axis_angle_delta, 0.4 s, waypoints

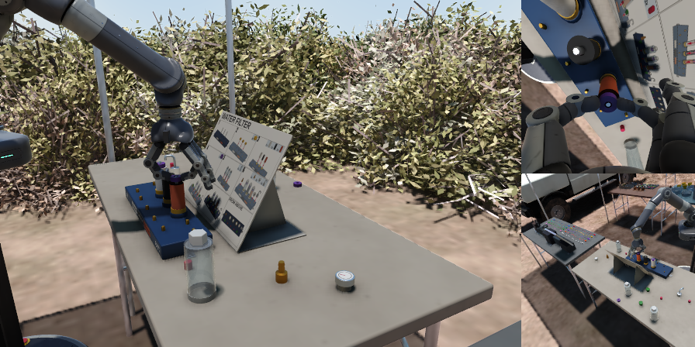R 554 339 149, 0 0 -100, 86 50 0, 24, tips 0 -24 157, 30 95 177, 0 22 159, -30 96 176. Base. Camera 1348 -447 518, -52 80 -31, 84 54 -2

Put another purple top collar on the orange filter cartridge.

position: 0.0 0.0 -0.5; gripper: 0.9; thumb: 0.0 0.4 -0.2; index: 0.0 0.1 -0.1; middle: 0.0 -0.8 -0.3; ring: 0.0 0.0 0.0
base: 0.0 0.0 0.0
